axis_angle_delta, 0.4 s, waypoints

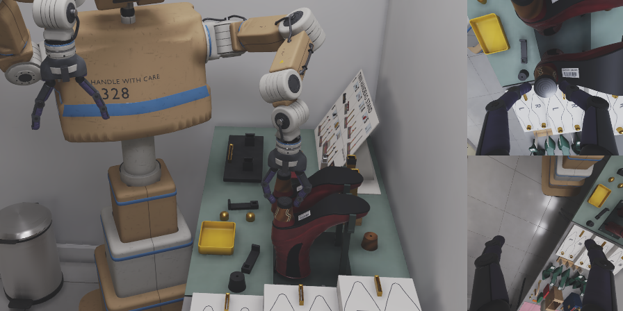R 359 -197 510, 0 0 -100, 0 100 0, 126, tips 0 -74 146, 0 74 147. L 458 278 252, -1 0 -100, 54 84 -1, 43, tips 0 30 146, 0 -30 147. Base. Camera 1560 -250 1106, -81 29 -51, 33 94 1

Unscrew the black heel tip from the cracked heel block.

right position: 0.0 0.0 0.0; rotation: 0.66 -0.74 -0.10 0.1
left position: 0.0 0.1 0.0; rotation: 0.00 0.00 -1.00 53.5; gripper: 4.3; thumb: 0.0 0.0 0.0; index: 0.0 -0.1 0.0
base: 0.0 0.0 0.0
